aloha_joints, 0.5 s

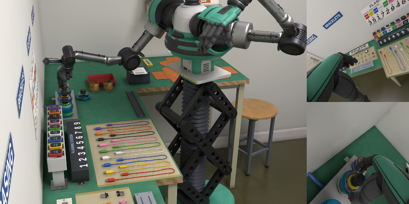R joints 35 13 -10 79 -22 -111 86, 526 -352 906, -1 0 -100, -5 -100 0, 56, tips 13 10 124, 24 81 125, 6 81 126, -10 42 57, -22 42 51. L joints 97 123 -49 119 111 -92 3, 236 476 1279, 0 0 -100, -100 0 0, 96, tips 15 12 123, 21 -106 124, 4 -106 125, -13 -107 122, -28 -104 102. Torso joints 329. Base. Camera 1032 1515 1634, -44 -81 -39, -88 48 0
[1.686, 2.153, -0.862, 2.081, 1.938, -1.598, 0.045, 1.00, 0.015, 0.012, 0.123, 0.021, -0.106, 0.124, 0.004, -0.106, 0.125, -0.013, -0.107, 0.122, -0.028, -0.104, 0.102, 0.603, 0.222, -0.175, 1.377, -0.392, -1.943, 1.509, 0.58, 0.013, 0.010, 0.124, 0.024, 0.081, 0.125, 0.006, 0.081, 0.126, -0.010, 0.042, 0.057, -0.022, 0.042, 0.051, 0.329, 0.000, 0.000, 0.000]

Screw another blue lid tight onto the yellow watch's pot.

[1.684, 2.149, -0.859, 2.077, 1.938, -1.601, 0.046, 1.00, 0.015, 0.012, 0.123, 0.021, -0.106, 0.124, 0.004, -0.106, 0.125, -0.013, -0.107, 0.122, -0.028, -0.104, 0.102, 0.326, 0.508, -0.156, 1.750, 0.087, -1.494, 0.812, 0.65, 0.014, 0.007, 0.124, 0.024, 0.084, 0.125, 0.006, 0.085, 0.126, -0.010, 0.041, 0.061, -0.022, 0.042, 0.053, 0.328, 0.000, 0.000, 0.000]
